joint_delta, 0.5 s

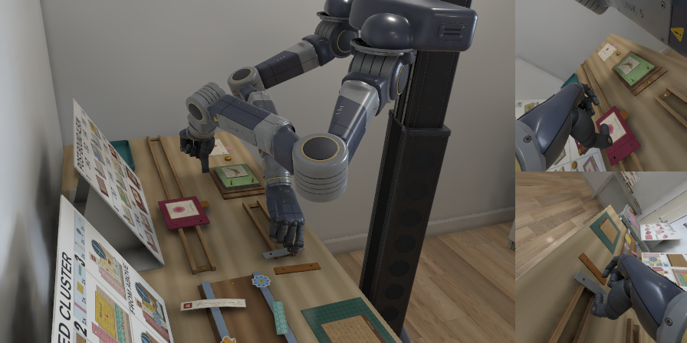R joints -22 64 -94 72 66 -37 -16, 262 292 30, 15 12 -98, -35 94 6, 20, tips 16 23 106, 17 72 108, 6 43 74, -10 40 66, -21 39 59. L joints 54 71 -87 99 93 -63 -40, 453 110 141, 5 -3 -100, -19 98 -4, 26, tips 16 -18 106, 16 -75 108, 6 -44 74, -10 -40 66, -21 -39 60. Torso joints 590. Base. Camera 389 1139 639, -6 -89 -44, -100 5 4

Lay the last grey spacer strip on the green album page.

R470503511452551471465501t500500500i500500500m500500500r500500500l500500500 L500500500500500500500501t500500500m500500500r500499499l500500500 B500500500
